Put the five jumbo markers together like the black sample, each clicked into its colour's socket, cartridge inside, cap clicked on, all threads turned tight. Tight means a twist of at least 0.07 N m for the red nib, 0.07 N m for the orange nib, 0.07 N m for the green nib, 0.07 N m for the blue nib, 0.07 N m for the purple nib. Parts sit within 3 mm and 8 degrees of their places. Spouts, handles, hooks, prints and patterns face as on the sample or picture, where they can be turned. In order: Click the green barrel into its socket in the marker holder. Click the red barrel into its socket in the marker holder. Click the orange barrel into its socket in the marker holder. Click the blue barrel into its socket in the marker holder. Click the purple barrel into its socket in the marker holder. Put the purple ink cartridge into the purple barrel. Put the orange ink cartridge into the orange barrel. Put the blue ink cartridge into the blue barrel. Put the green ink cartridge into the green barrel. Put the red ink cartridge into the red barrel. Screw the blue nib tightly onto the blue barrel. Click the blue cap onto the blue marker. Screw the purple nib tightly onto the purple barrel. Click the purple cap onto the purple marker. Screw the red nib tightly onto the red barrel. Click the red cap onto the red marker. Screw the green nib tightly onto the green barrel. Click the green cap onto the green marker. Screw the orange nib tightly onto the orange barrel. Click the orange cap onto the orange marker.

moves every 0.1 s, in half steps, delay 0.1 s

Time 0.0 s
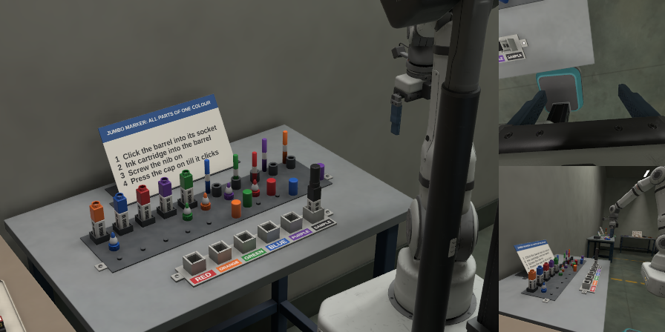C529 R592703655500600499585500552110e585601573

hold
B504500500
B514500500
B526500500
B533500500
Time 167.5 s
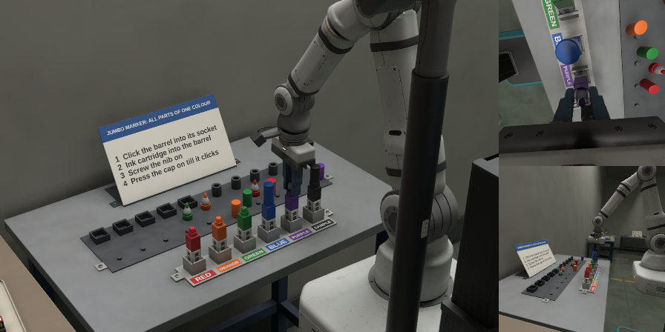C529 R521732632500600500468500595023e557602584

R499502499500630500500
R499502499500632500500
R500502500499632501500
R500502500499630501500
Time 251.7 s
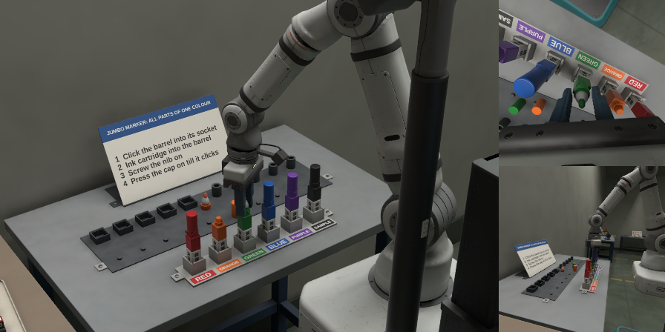C529 R494732613501600499460499408030e545604579

R499500501503420500500
R499498501503386500500
R500498500500374500500
R500500500500372500500
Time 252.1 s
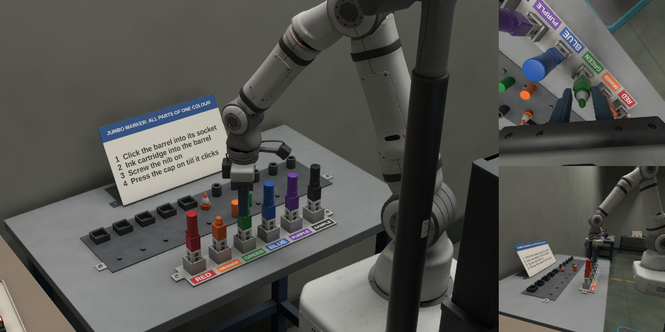C529 R494732613501600501515500401030e545603578

R501500499500372500500
R500500500500372500500
R500500500500372500500
R500500500501372499500
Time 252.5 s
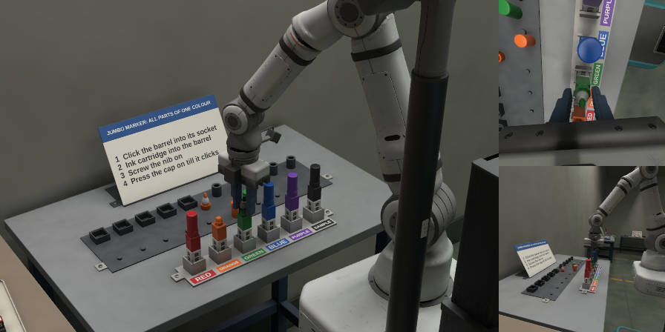C529 R494732613500600500580500440030e546603578

R500500500501372499500
R500500500500372500500
R500500500500372500500
R500500500500372500500
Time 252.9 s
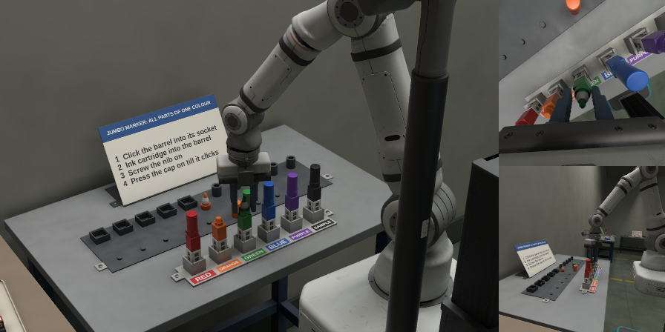C529 R494732613500600500594500534030e545603578

R501500499501372499500
R500500500501374499500
R500500500501372499500
R500498500500372500500
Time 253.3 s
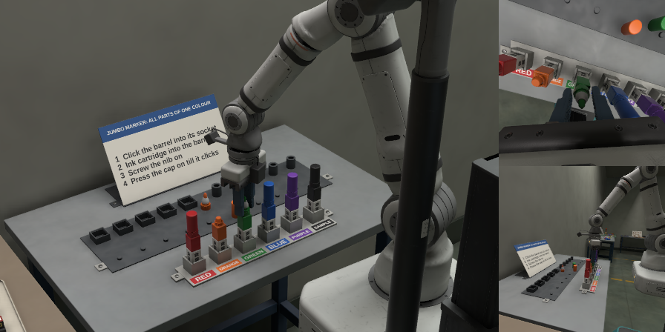C529 R494732613500600500544500590030e545603578

R500498500500372500500
R500500500500372500500
R500500500501372499500
R500500500501372499500
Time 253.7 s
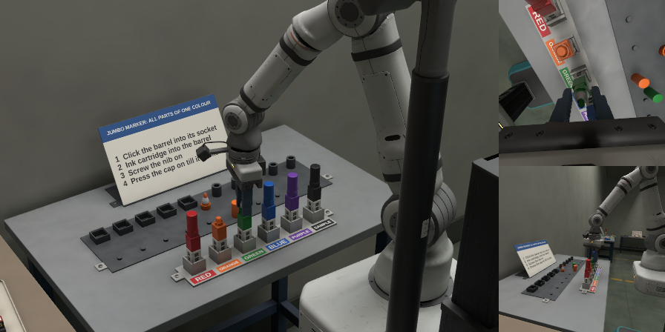C529 R494732613500600500448500586030e545604578

R500500500500374500486
R500500500500404500500
R500500500500450500500
hold
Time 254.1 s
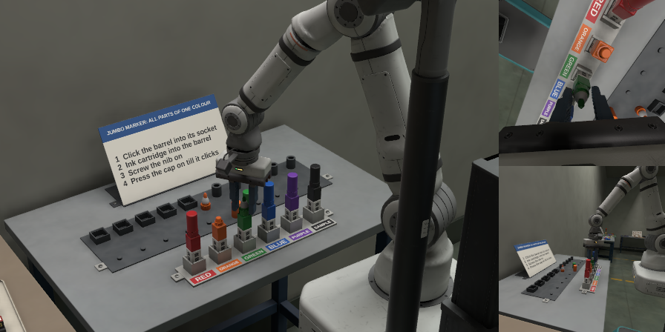C529 R494732613501600500404501528023e545604578

hold
R500500500500532500500
R500500500500578500500
R500500500500614500504
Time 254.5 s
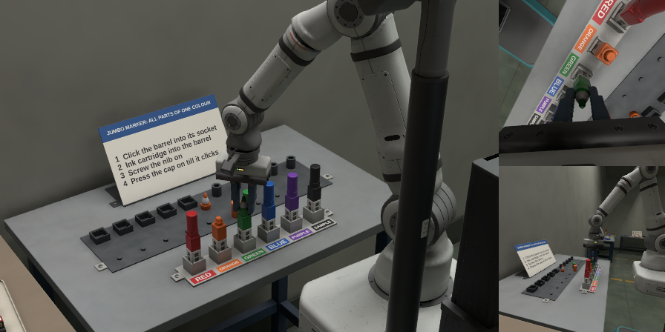C529 R494732613501600500408501539023e545604578

R500502500500626500500
R500502500499628501500
R500502500499628501500
R500502500499628501500
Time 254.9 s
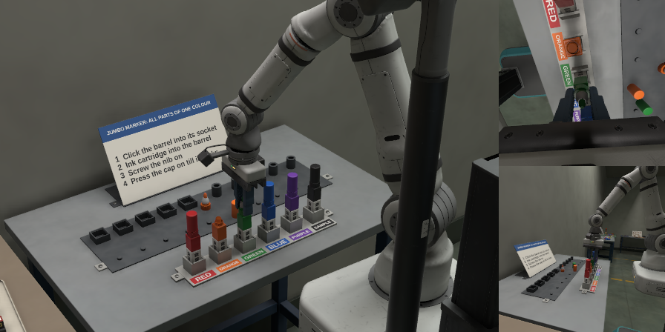C529 R494732613501600500469500595023e545604579

R500502500500628500500
R500502500500628500500
R500502500500628500500
R500502500500628500500
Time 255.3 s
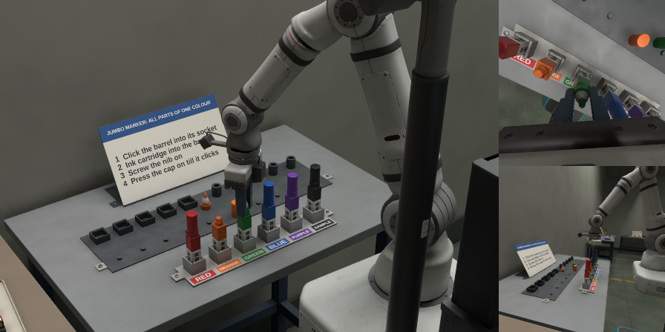C529 R494732613501600500554499584023e545604579

R500502500499628501500
R500502500500628503500
R500502500500628503500
R497502500500628500500
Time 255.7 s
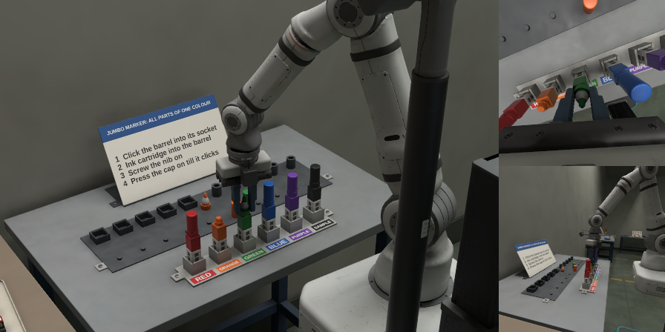C529 R494732613501600500597499523023e545604578

R497502500499630501500
R497502500500630503500
R499502501500628503500
R499502501501628501500
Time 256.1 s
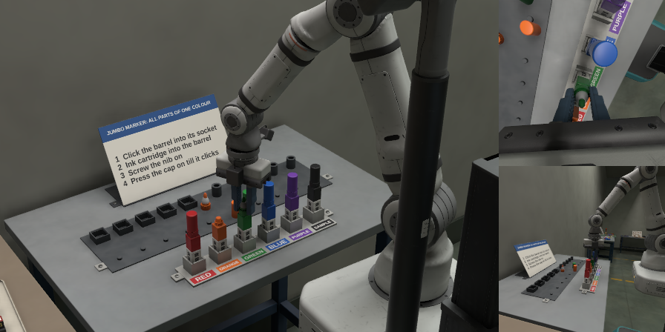C529 R494732613501600500572499431023e545604579

R499502501501628501500
R499502501501628501500
R499502501501628501500
R500502500501598501500
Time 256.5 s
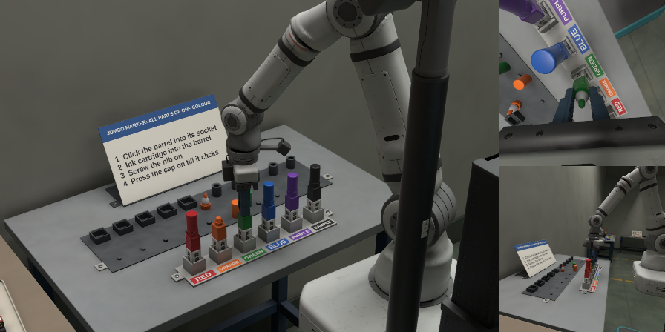C529 R494732613501600500493500400023e545604579

R500500500501552501500
hold
hold
R500500500500502500511
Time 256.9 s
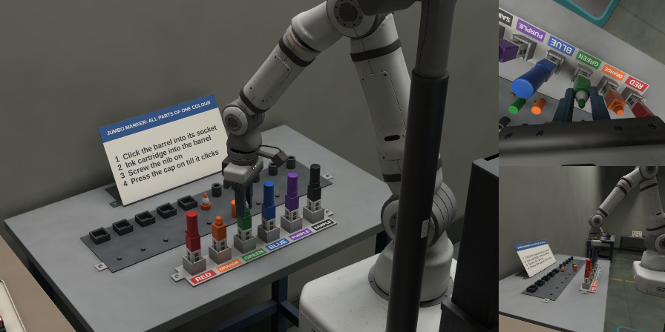C529 R494732613500600500461500408023e545604578

hold
hold
hold
hold
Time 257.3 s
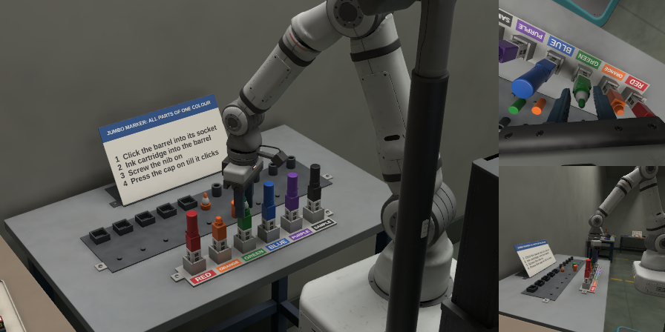C529 R494733613500600500460500408034e545604578

hold
R500476500
R500446503500498500500
R500414506500494500500
R502404513500488500500
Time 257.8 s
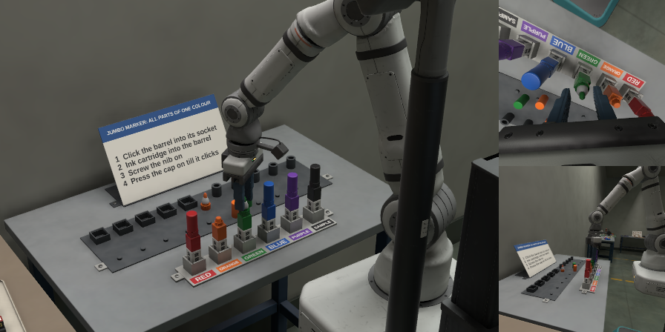C529 R494726613500600500461500408034e548602577

R502418537500466500500
R503446562500442500500
R502488581499426499500
R501520585500422497500
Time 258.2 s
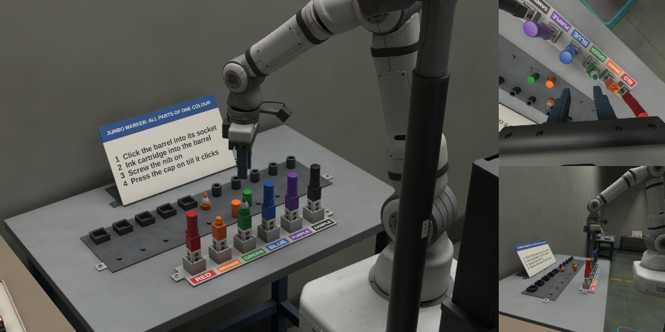C529 R494712624500600500495500400034e554601575

R504544585501420499500
R504556585501420501500
R504564585501420501500
R502570583501420499500
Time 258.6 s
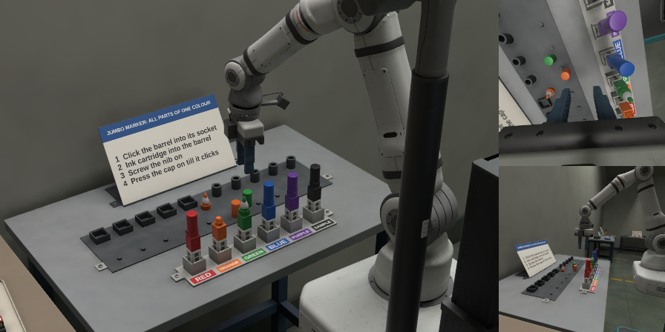C529 R495722641500600500548499412034e546606588

R502576581501422499500
R503580573500428500500
R502572557501446501500
R502562537501464501500
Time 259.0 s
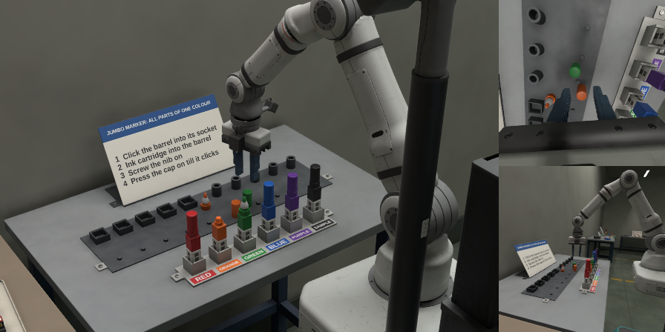C529 R495738655501600499583499444034e539615603

R501542517501482501500
R502528507500492500500
R500514503
hold
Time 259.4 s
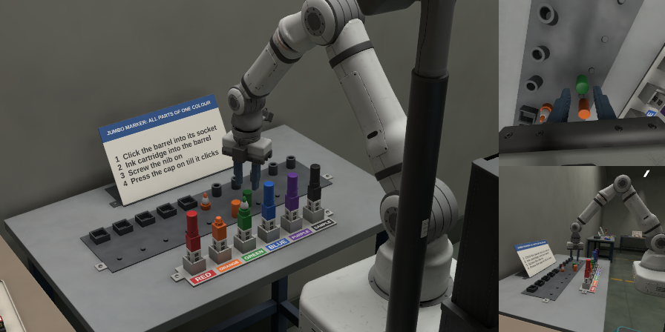C529 R495744658500600499588499452034e536618607

hold
hold
R500512500
R500524500
R501536499
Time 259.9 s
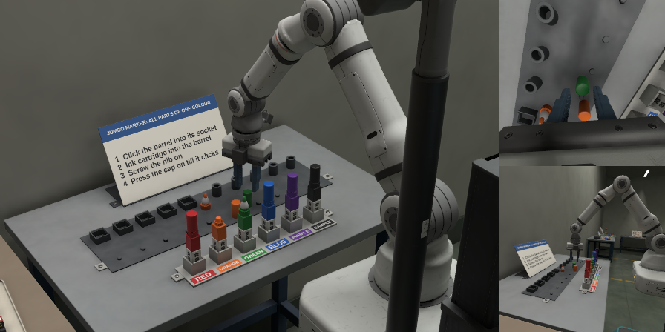C529 R495747658500600500588499452034e535620608

R501536499
R501530499
R500522500
hold
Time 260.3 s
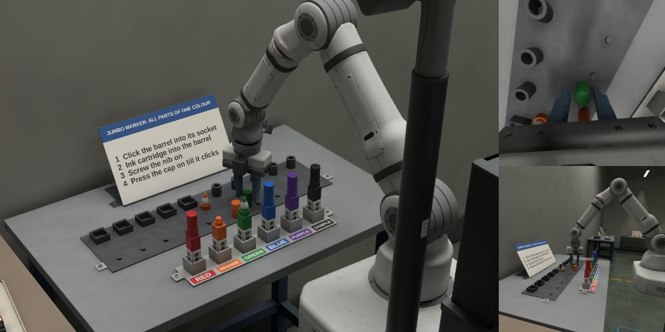C529 R495753658500600499587499452034e533623611

R500504500
hold
R500500500500500500466
hold
hold
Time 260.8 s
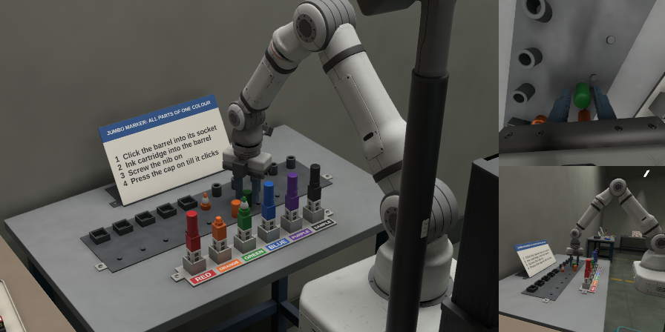C529 R495753658500600500587499452026e533623611

hold
hold
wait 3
R500476497500496500500
R500450492500490500500
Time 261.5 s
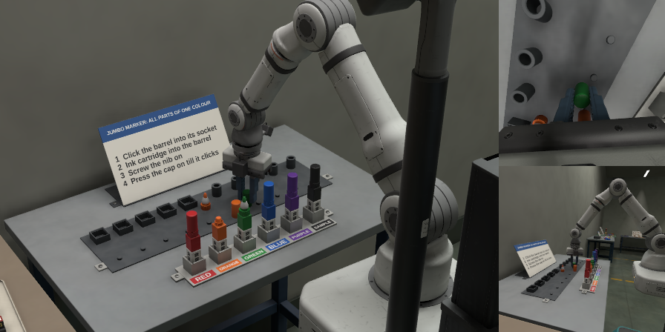C529 R495753658500600499588499452022e533622610

R500422470500474500500
R501414449500454500500
R497412432500438500500
R497420424500428500500
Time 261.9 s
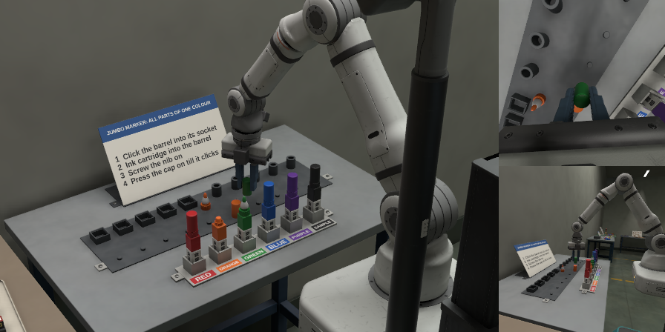C529 R495738651500600500596500473022e540612599

R496428418500424500500
R498432417499422499500
R496438415499422499500
R496442415499422499500
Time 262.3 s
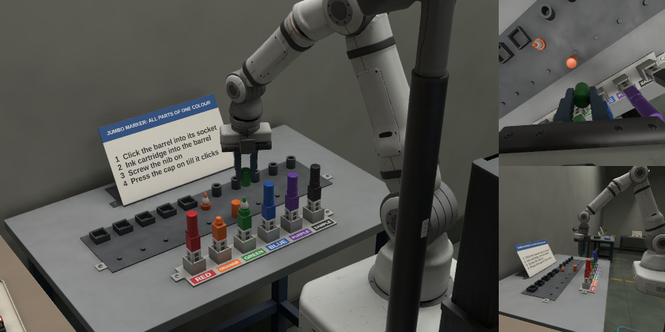C529 R495724635500600500597500525022e548604584

R498450417500422500500
R498460419500424500500
R497480432500436500500
R496500448499450499500
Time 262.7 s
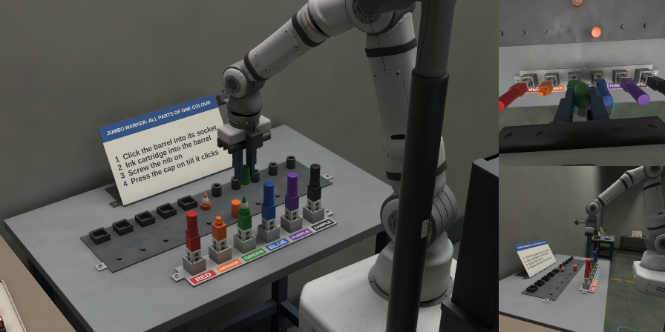C529 R494714618500600501571499571022e555600573

R499516469499470499500
R499518486500486500500
R500514497
hold
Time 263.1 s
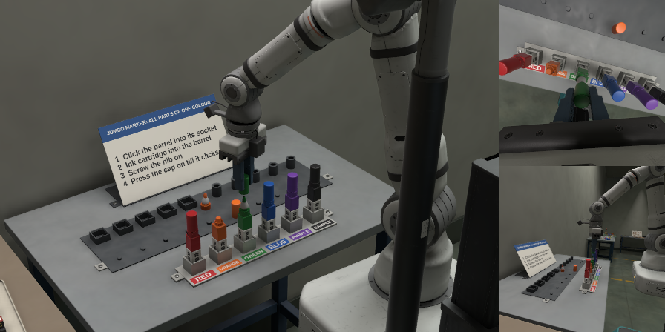C529 R494717613501600500556499583022e554600572

hold
hold
R500512500
R499526501
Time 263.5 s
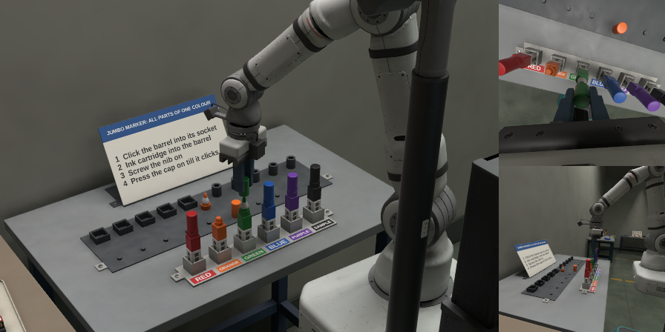C529 R494718613501600501556499583022e554600573

R499536501
R500534500
R501526499
R501520499
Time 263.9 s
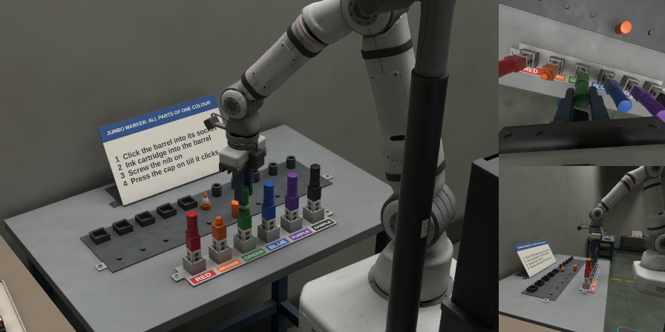C529 R494724613501600500556499583022e550602575

R500516500
R501512501
R501508501
R500510500
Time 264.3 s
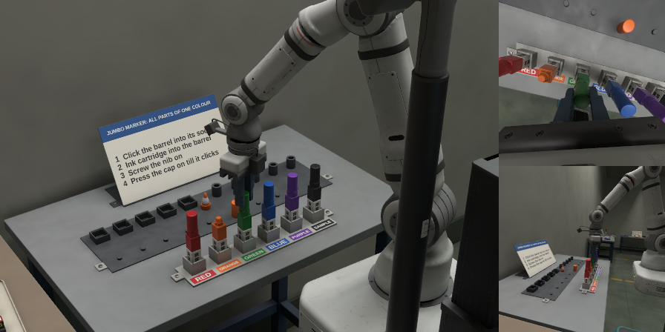C529 R494726613500600500556499583022e549602576

hold
hold
R499500501
hold
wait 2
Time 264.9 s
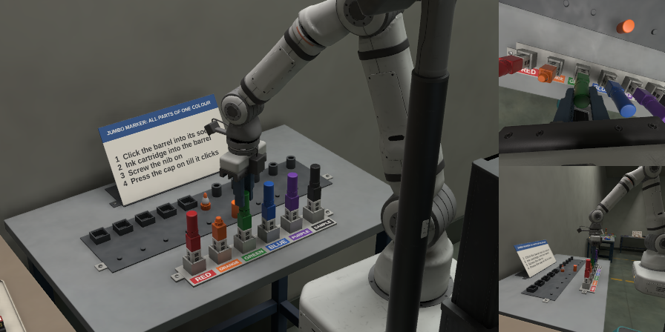C529 R494726613501600500556499583022e549602576

R500500500
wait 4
R500500500500500500513
hold
hold
hold
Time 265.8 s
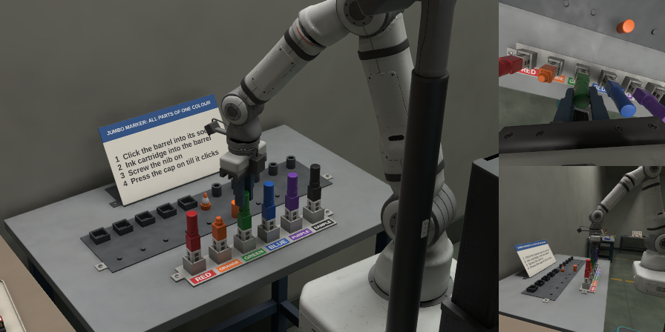C529 R494726613501600500556499583022e549602576

hold
hold
R500492500
R501478499
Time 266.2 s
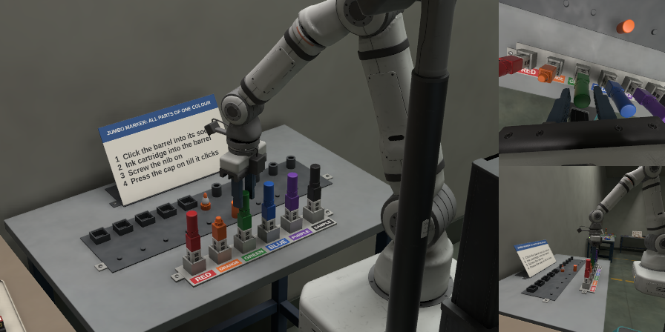C529 R494726613501600500556499583035e549602576

R501464499
R501458499
R500468500
R500484500
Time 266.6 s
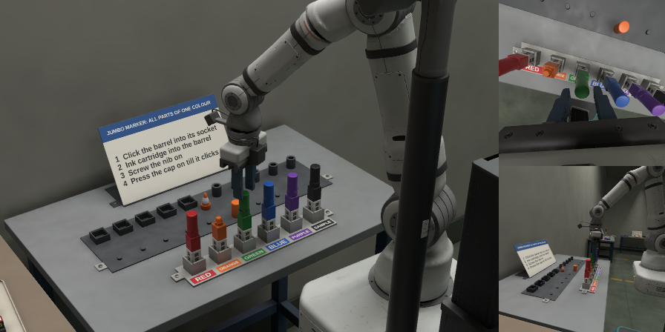C529 R494719613500600501556499583035e553600573

hold
hold
R500500500500500500472
hold
hold
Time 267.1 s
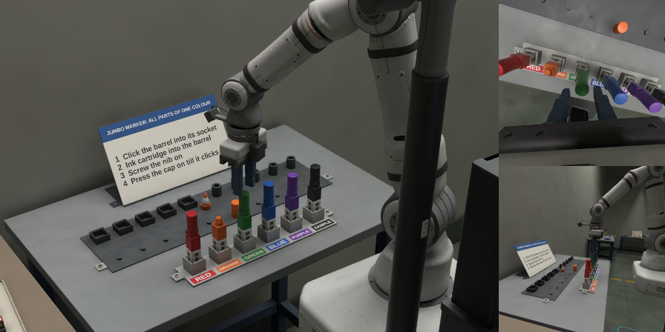C529 R494718613501600501556499583035e554600573

hold
hold
hold
hold
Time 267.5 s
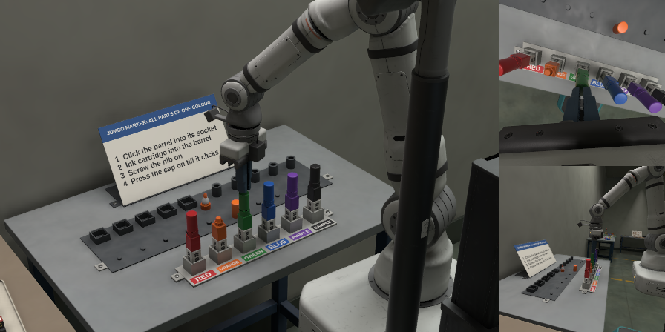C529 R494719613501600501556499583004e554600573

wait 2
R500504500
R500508500
R500510500
R500510500
R500510500
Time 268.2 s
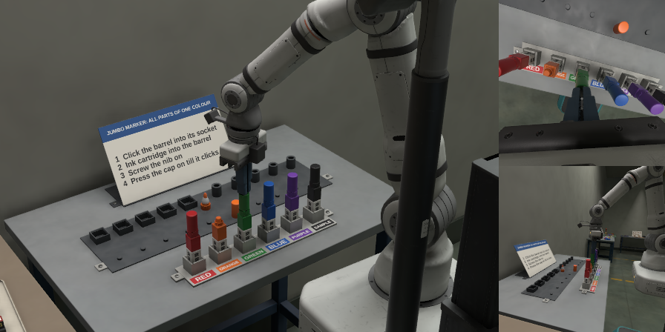C529 R494720613501600500556499583004e553601573

R501510501
R501514501
R500518500
R500522500
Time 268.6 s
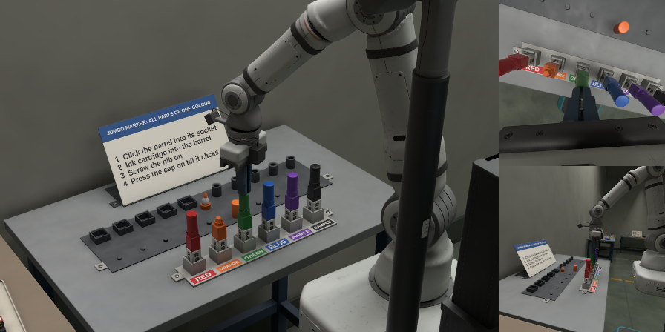C529 R494720613500600501556499583004e553601573

R500526500
R501530501499500499500
R501532501
hold
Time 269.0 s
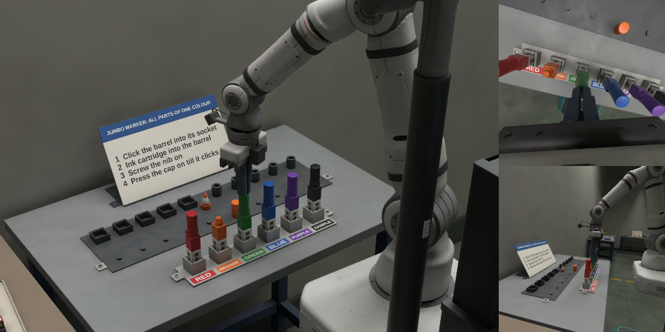C529 R494721613500600500556500583004e552601574

hold
R500512500
R501496499
R500486500
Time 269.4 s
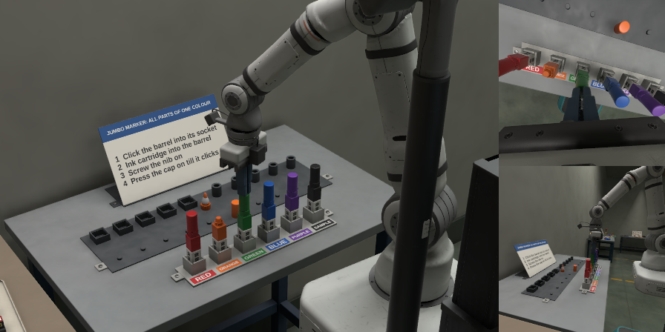C529 R494720613501600500556500583004e552601574

R500478500
R500482500
hold
hold
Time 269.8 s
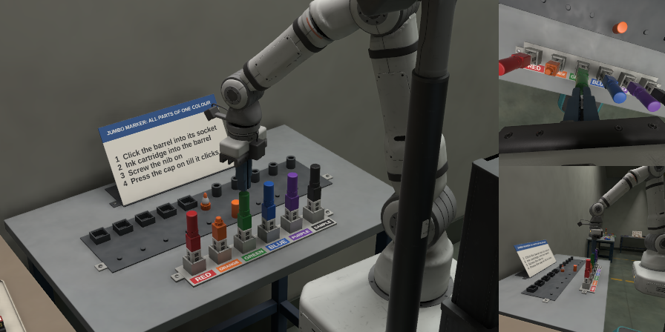C529 R494717613501600500556500583004e554600572

hold
R495482512500492500500
R484468529500482500530
R467482559500466500500
R453514584500450500500
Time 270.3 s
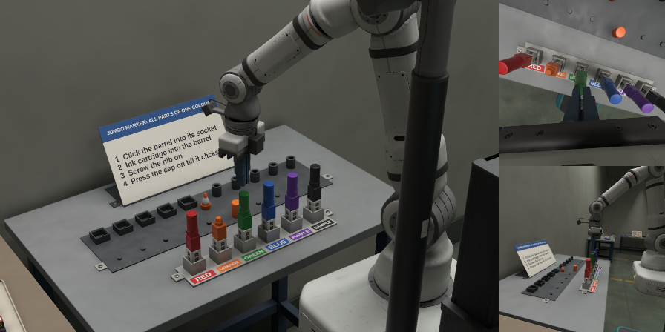C529 R492714615501600500552500586004e554600573

R443540597500442500500
R445548596500442500500
R447552593501444501500
R449556591501444501500
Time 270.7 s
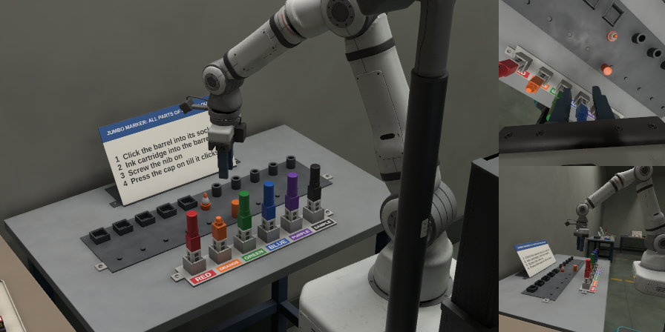C529 R481721635501600499513501599034e538609589

R451566588501448501500
R455574578503452500500
R467572557503464500500
R479564535501478501500
